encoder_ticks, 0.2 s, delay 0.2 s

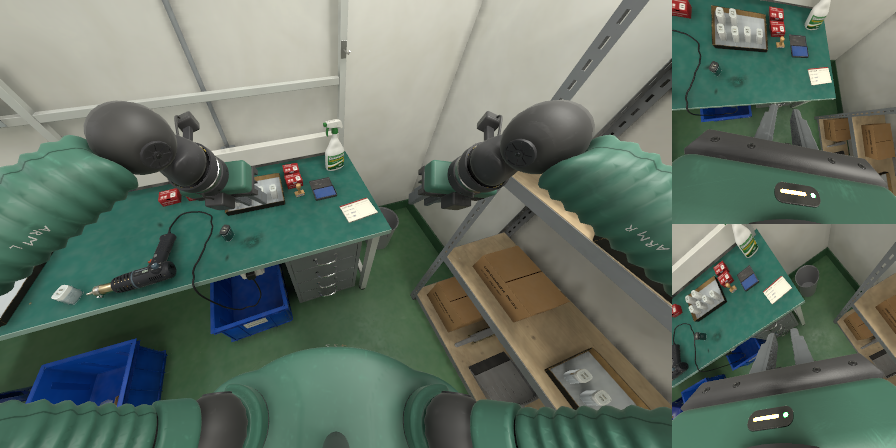R joints 99 36 131 104 142 -71 36, 452 -183 1191, 50 11 -86, 0 -99 -13, 25. L joints 97 37 131 104 141 -71 38, 452 183 1190, 50 -13 -85, -1 -99 14, 25. Torso joints 565. Base. Head 0 52. Camera 105 5 1545, 61 0 -79, 0 -100 0
3177,2460,3536,3233,3669,1241,2453,25,3149,2473,3536,3236,3650,1235,2476,25,565,0,0,2048,2048,2641

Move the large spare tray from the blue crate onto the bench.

3176,2456,3539,3233,3670,1242,2457,25,3151,2478,3535,3237,3648,1233,2472,25,565,0,12,2088,2048,2640
